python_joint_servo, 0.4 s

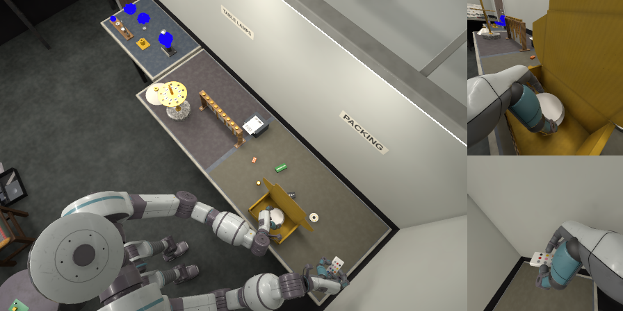R joints 38 14 11 111 -1 -83 73, 777 -420 395, 73 30 -62, 37 -93 0, 20, tips 25 28 134, 26 83 135, 9 55 83. L joints 44 -2 -59 76 -22 -104 143, 717 -96 50, 59 -6 -80, -12 -99 -1, 55, tips 23 -5 153, 21 -106 155, 9 -55 79. Torso joints 561. Base. Camera 427 -227 1711, 14 32 -94, 89 -46 -2
right.servo_j([0.661, 0.251, 0.190, 1.941, -0.019, -1.453, 1.283])
right.gripper.move(0.020)
right.move_thumb(0.025, 0.028, 0.134)
right.move_index(0.026, 0.083, 0.135)
right.move_middle(0.009, 0.055, 0.083)
left.servo_j([0.765, -0.027, -1.023, 1.330, -0.383, -1.809, 2.493])
left.gripper.move(0.055)
left.move_thumb(0.023, -0.005, 0.153)
left.move_index(0.021, -0.106, 0.155)
left.move_middle(0.009, -0.055, 0.079)
torso.move(0.561)
base.move(0.000, 0.000, 0.000)

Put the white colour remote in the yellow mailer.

right.gripper.move(0.018)
right.move_thumb(0.024, 0.029, 0.133)
right.move_index(0.027, 0.079, 0.134)
right.move_middle(0.009, 0.055, 0.082)
left.servo_j([0.774, -0.023, -1.051, 1.281, -0.346, -1.779, 2.546])
left.gripper.move(0.040)
left.move_thumb(0.023, -0.014, 0.153)
left.move_index(0.022, -0.097, 0.155)
